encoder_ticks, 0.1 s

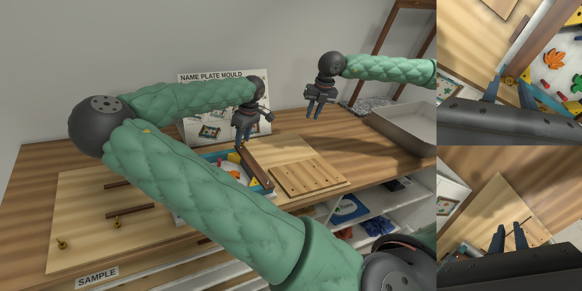R joints 112 43 -98 113 -73 90 -82, 683 -126 181, 0 0 -100, -47 -88 0, 19. L joints 114 47 -109 116 104 -82 90, 683 174 109, -1 0 -100, -42 91 0, 38. Torso joints 483. Camera 26 570 647, 73 -33 -60, -35 -93 9
3317,2534,935,3338,1214,3070,1111,19,3349,2578,805,3369,3235,1119,3077,38,483

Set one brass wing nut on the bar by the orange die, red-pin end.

3317,2534,935,3338,1214,3070,1111,19,3344,2579,803,3370,3230,1122,3077,0,483
